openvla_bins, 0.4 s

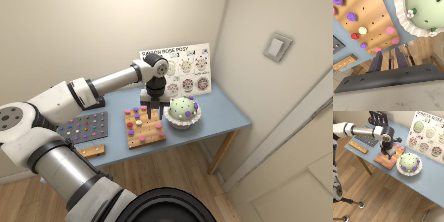R -48 22 600, -6 76 65, 100 4 5, 36. Base. Camera 1376, 0 -69 -72

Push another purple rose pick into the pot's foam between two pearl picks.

71 151 147 84 147 144 84 128 128 128
